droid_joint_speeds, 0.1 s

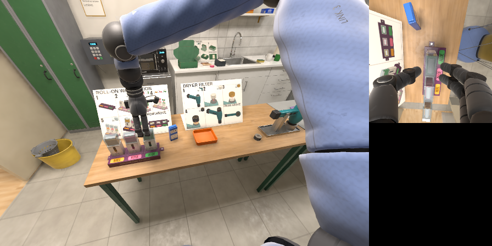R joints 126 11 -107 114 -66 27 9, 600 109 171, 1 1 -100, -100 -7 -1, 42, tips 0 -33 177, 15 32 178, -15 32 178. Torso joints 553. Base. Head -8 39. Camera 141 -15 560, 77 -11 -63, -15 -99 0

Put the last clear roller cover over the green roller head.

[0.29, 0.14, 0.12, 0.14, -0.04, 0.29, 0.05, 0.61, 0.000, -0.079, 0.000, 0.000, 0.078, 0.000, 0.000, 0.079, 0.000, -0.004, 0.000, 0.000, 0.00, 0.00, 0.00]
